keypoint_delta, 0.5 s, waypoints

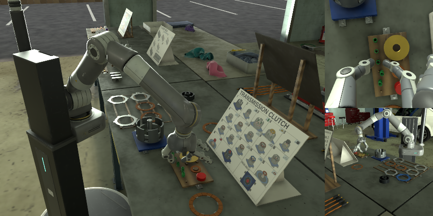R 68 704 925, -4 94 34, 99 0 12, 21, tips 0 -23 176, 30 124 157, 0 21 178, -30 125 157. Base. Camera 1601, 0 45 89, 100 0 0

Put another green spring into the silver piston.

R501511500496501499504501500t500500500i500500500m500500500r500499500 B501500500
